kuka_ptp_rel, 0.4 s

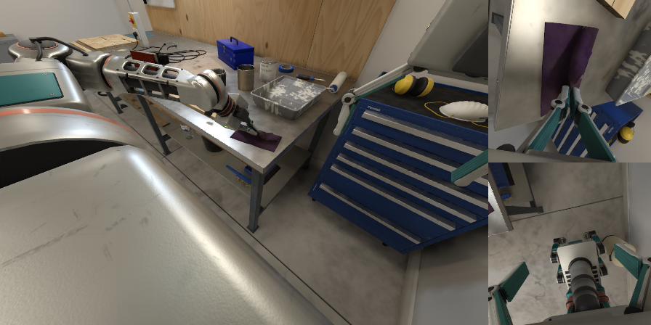R joints 128 10 -85 94 -98 120 -134, 419 6 1143, 0 0 -100, 0 -100 0, 144. L joints -40 100 40 134 75 -61 -1, 547 374 936, 64 -12 -76, 77 18 61, 3. Torso joints 236. Camera 132 53 1319, 51 45 -74, 67 -75 0

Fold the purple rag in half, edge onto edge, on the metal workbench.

R: PTP_REL {A1 0.10, A2 -0.03, A3 0.04, A4 -0.02, A5 0.01, A6 0.06, A7 0.00}
L: PTP_REL {A1 -0.12, A2 -0.96, A3 -1.57, A4 1.60, A5 -4.32, A6 -0.10, A7 2.46}
L: GRIP(18.3)
